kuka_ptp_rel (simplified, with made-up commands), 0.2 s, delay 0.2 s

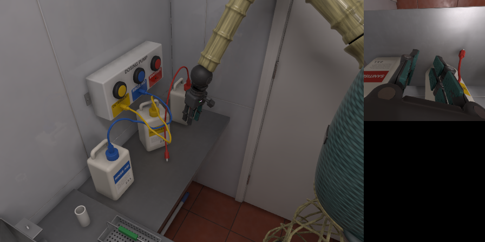R joints 127 17 19 114 -83 -26 93, 705 -176 163, 19 -3 -98, 31 95 3, 34. Torso joints 717. Camera 292 674 898, 37 -69 -63, -88 -48 0

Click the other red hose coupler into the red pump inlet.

PTP_REL {A1 -5.60, A2 0.83, A3 4.68, A4 -3.30, A5 4.36, A6 1.54, A7 0.11}
GRIP(34.5)
